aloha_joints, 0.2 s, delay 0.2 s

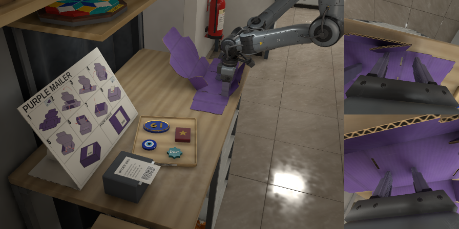R joints 10 4 -62 64 9 -53 48, 373 22 19, 33 4 -94, -12 99 0, 50. L joints -15 0 -15 86 8 -71 14, 303 157 31, 0 -1 -100, -12 99 -1, 60. Torso joints 759. Base. Camera 16 1374 771, 33 -74 -58, -91 -41 1
[-0.261, 0.008, -0.257, 1.495, 0.138, -1.234, 0.243, 0.64, 0.175, 0.064, -1.081, 1.110, 0.160, -0.931, 0.829, 0.53, 0.759, 0.000, 0.000, 0.000]

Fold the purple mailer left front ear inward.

[-0.314, 0.062, -0.215, 1.753, 0.061, -1.413, 0.143, 0.21, 0.178, 0.052, -1.083, 1.064, 0.161, -0.895, 0.835, 0.53, 0.758, 0.000, 0.000, 0.000]
